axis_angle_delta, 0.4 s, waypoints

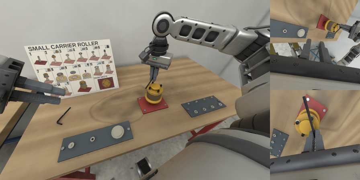R 381 -268 164, 0 0 -100, 83 55 0, 4. L 353 78 240, 1 -71 -71, 0 -71 71, 23. Base. Camera 113 -37 422, 64 -32 -70, -45 -89 0

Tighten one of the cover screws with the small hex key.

right position: -0.4 -0.7 0.0; rotation: 0.00 0.00 1.00 54.9; gripper: 0.0
left position: 0.0 0.0 0.0
base: 0.0 0.0 0.0
